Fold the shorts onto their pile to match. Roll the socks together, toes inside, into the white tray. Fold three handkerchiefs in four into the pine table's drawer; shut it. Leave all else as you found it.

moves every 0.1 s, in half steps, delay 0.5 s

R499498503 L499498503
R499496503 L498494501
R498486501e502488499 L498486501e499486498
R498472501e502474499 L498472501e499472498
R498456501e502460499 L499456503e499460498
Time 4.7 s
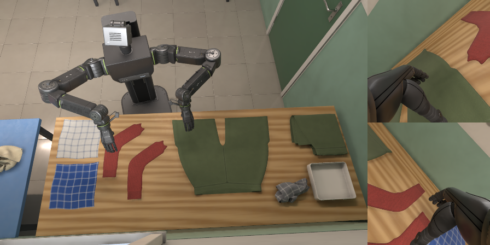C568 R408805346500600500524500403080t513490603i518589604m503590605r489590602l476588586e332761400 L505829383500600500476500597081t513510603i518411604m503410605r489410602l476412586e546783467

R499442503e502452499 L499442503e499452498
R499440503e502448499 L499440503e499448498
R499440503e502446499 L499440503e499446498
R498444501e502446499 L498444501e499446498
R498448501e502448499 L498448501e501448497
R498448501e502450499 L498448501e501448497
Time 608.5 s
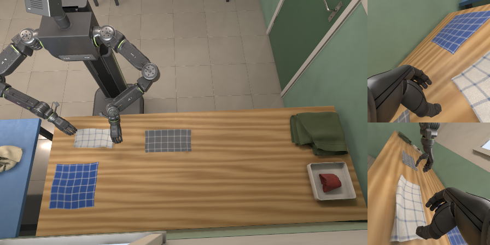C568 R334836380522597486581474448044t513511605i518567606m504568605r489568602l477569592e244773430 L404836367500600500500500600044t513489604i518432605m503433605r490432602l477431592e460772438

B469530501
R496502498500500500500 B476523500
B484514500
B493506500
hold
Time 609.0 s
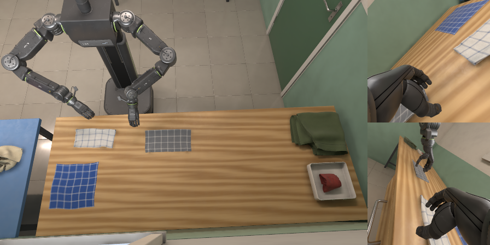C568 R358836406522597486581474448044t513511605i518567606m504568605r489568602l477569592e266773455 L427836393500600500500500600044t513489604i518432605m503433605r490432602l477431592e483772464

hold
hold
R501496506
hold
hold
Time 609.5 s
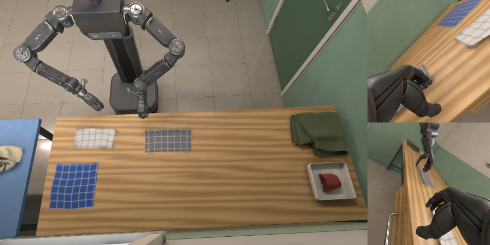C568 R368836417522597486581474448044t513511605i518567606m504568605r489568602l477569592e277773466 L437836405500600500500500600044t513489604i518432605m503433605r490432602l477431592e492772475

hold
hold
hold
Re499502498 L499496503e500504500
R499496503e499504498 Le502508499
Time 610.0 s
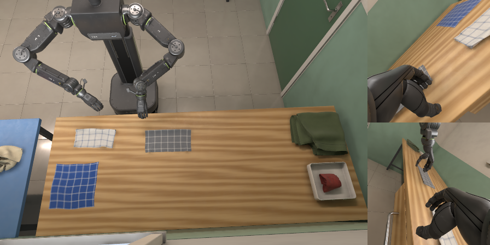C568 R367836417522597486581474448044t513511605i518567606m504568605r489568602l477569592e276773467 L437836404500600500500500600044t513489604i518432605m503433605r490432602l477431592e493772476

Re496508498 Le502512499
Re496512498 Le504518500
Re494516499 Le504522500
Re494518499 Le504526500
Re494518499 Le504526500
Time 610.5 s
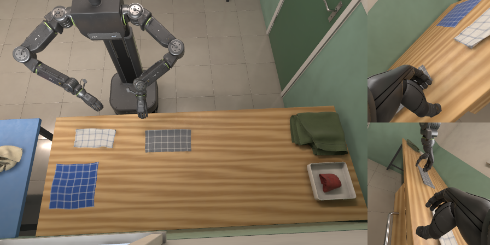C568 R367836417522597486581474448044t513511605i518567606m504568605r489568602l477569592e276773467 L436836404500600500500500600044t513489604i518432605m503433605r490432602l477431592e493772476

Re494520499 Le504526500
Re494520499 Le504528500
Re494522499 L501498502e504528500
Re494524499 Le504530500
Re496524500 Le503532498
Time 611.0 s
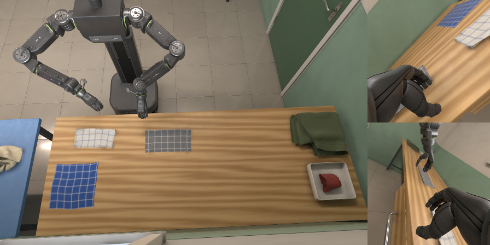C568 R367836417522597486581474448044t513511605i518567606m504568605r489568602l477569592e275776467 L436836404500600500500500600044t513489604i518432605m503433605r490432602l477431592e494776476

R501500502e497522499 Le502528499
Re499518498 Le499524498
Re499514498 L499500503e499516498
Le498510497
R499500503
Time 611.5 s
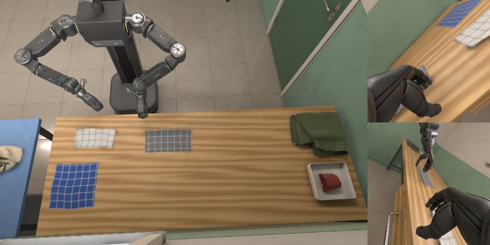C568 R367836417522597486581474448044t513511605i518567606m504568605r489568602l477569592e273782467 L437836404500600500500500600044t513489604i518432605m503433605r490432602l477431592e495783476

hold
hold
Rt501500500i500502500
Rt518510500i500509500m500506501r500502500
Rt539528492i502529494m500523501r500510500l498505499
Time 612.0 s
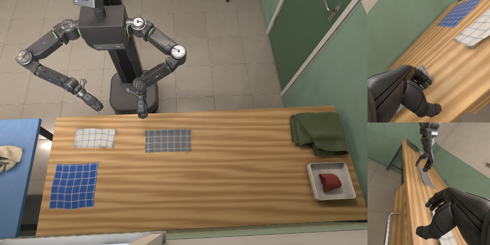C568 R367836417522597486581474448044t513511605i518567606m504568605r489568602l477569592e273784467 L436836404500600500500500600044t513489604i518432605m503433605r490432602l477431592e495786476

Rt545547478i503541485m500542494r499526498l494516494
Rt527558464i504542478m500548485r497543487l492524488
Rt499554463i502523485m500535483r497539484l492524485
Rt488535475i501510491l494520485
Rt494514488i501503496m500509491r499512490l497509493
Rt496503498i500494504m500500499r499504496l499502498
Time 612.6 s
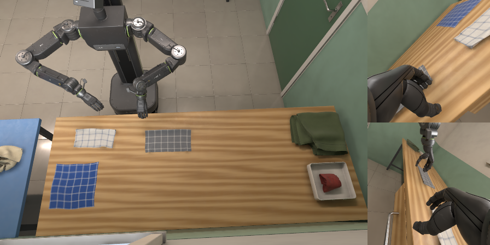C568 R367836417522597486581474448044t530519605i518577605m503575607r489571602l477570592e273784467 L436836404500600500500500600044t513489604i518432605m503433605r490432602l477431592e495786476

Rt501498502i499474510m500482510r500491505l501494504
Rt501497503i498458506m501459511r502469512l503481509
Rt503496503i498461500m501456504r503455506l505467506
Ri499475493m501464495r503460498l505466499
Rm500482494l503477495
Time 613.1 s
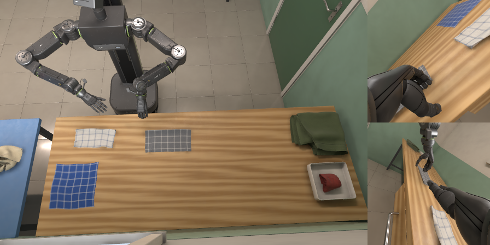C568 R367836417522597486581474448023t551585563i522617585m503624590r486617587l467602574e273784467 L436836404500600500500500600044t513489604i518432605m503433605r490432602l477431592e495786476

Rt501499501
Rt500499501r500496498l501496497
R500502504499502498500
R502510511495508496500
R504518521490514492500
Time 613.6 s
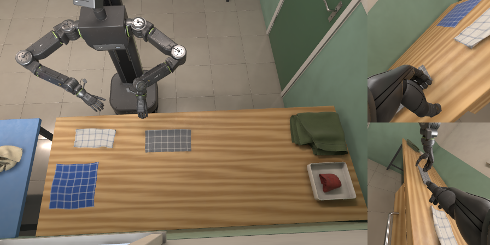C568 R367836417522597486581474448000t554582566i520571591m504579597r488576594l472569583e273784467 L436836404500600500500500600044t513489604i518432605m503433605r490432602l477431592e495786476

R504524530486518485500
R503530536482522483500
R505534539481526481500
R507536538480528479500
R508540535479530478500
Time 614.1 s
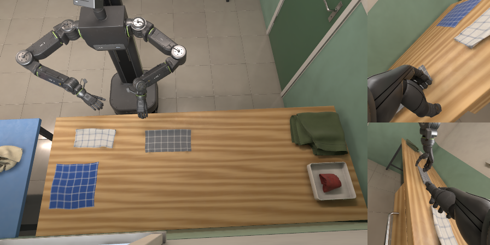C568 R367837417523596485580473446000t554580567i520568588m504571594r489566589l474558576e272787468 L436836404500600500500500600044t513489604i518432605m503433605r490432602l477431592e495786476

R509542530476530477500
R509546523477528479500
R510550513476528480500
R512556504475526482500e537592552
R513564499473526486500e548592551
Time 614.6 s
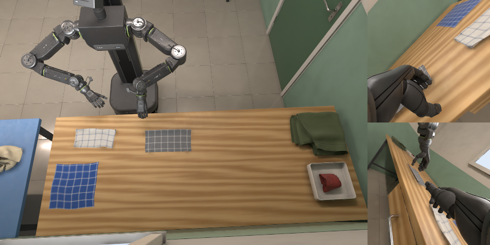C568 R369843424530590469565456438000t554580567i520568588m504571594r489566589l474558576e270805478 L436836404500600500500500600044t513489604i518432605m503433605r490432602l477431592e495786476

R517570494473524486500e557590550
R518576491471524487500e566590551
R519576488471524487500e573582546
R517574485471526487500e578574539
R514570484470526486500e581564528
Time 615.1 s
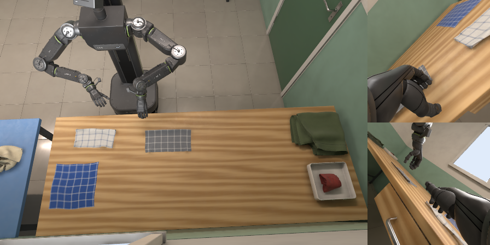C568 R371853426535578448544437436000t554580567i520568588m504571594r489566589l474558576e275825490 L436836404500600500500500600044t513489604i518432605m503433605r490432602l477431592e495786476

R511564484470526486500e579552514
R509552485474520488500
R507542481479516492500
R504536479482512494500
R502532477486508497500
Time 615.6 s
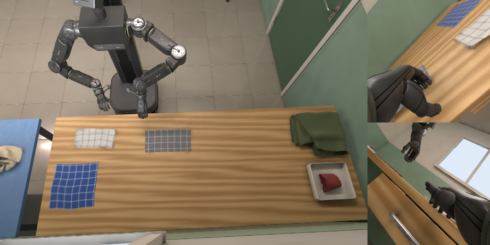C568 R374867423531564430528423443000t554580567i520568588m504571594r489566589l474558576e287839498 L436836404500600500500500600044t513489604i518432605m503433605r490432602l477431592e495786476

R502528480489506497500
R499522484492506498500
R499512491
hold
hold
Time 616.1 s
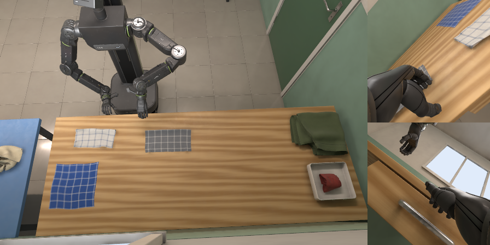C568 R376878419525547415513412455000t554580567i520568588m504571594r489566589l474558576e301847499 L437836404500600500500500600044t513489604i518432605m503433605r490432602l477431592e495786476

hold
R500504500
R499510498
R499514498
R499516498
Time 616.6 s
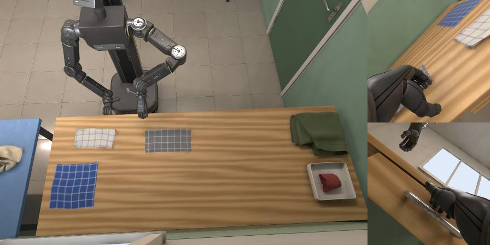C568 R376882415522542412510409459000t554580567i520568588m504571594r489566589l474558576e306849497 L437836404500600500500500600044t513489604i518432605m503433605r490432602l477431592e495786476

R499518498
R500520500
R498522501
R498520501
R498518501
R498514501
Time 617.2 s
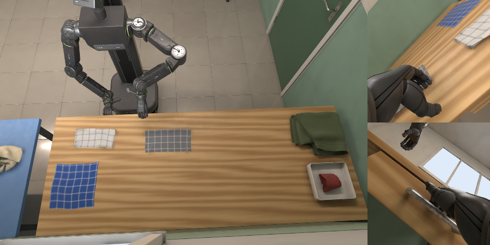C568 R376884415522542412510409459000t554580567i520568588m504571594r489566589l474558576e308849496 L437836404500600500500500600044t513489604i518432605m503433605r490432602l477431592e495786476

R498510501
R501504502
Rl499499500
hold
Rl500498500
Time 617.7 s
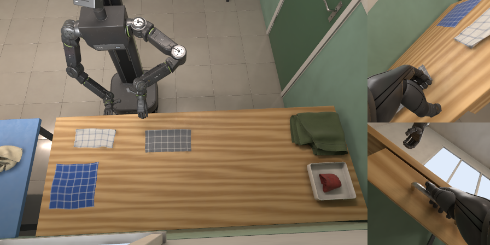C568 R376889414522542412510409459000t554580567i520568588m504571594r489566589l474558576e311850495 L437836404500600500500500600044t513489604i518432605m503433605r490432602l477431592e495786476

Rl500498500
R498500504t501499501
R498502508503502501500
R498502513504502500500
R498502515506504501500
R498502520506504501500t501499501l501498500
R496502521506506501500
R498502523507506500500
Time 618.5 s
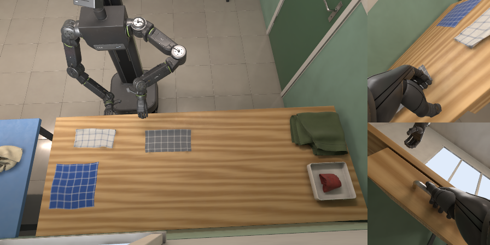C568 R376890415522542412511409459000t554581567i520568588m504571594r489566589l473558577e311850495 L437836404500600500500500600044t513489604i518432605m503433605r490432602l477431592e495786476

R499502524507506500500l500497499
R500502526507508500500l500497499
R499502529508508502500t501499502
R498502532508510502500
R497502537508510502500
